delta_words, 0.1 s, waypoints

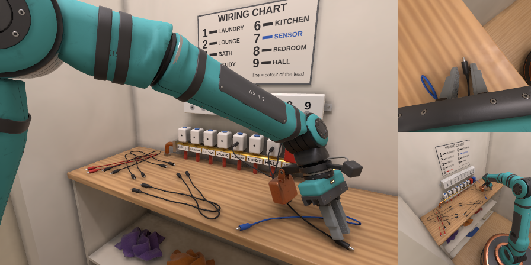R 301 332 406, 26 88 -39, -82 0 -57, 22. Camera 366, -1 25 97, 100 2 0

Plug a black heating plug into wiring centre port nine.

R right 1 down 16 near 1 tipaway 0
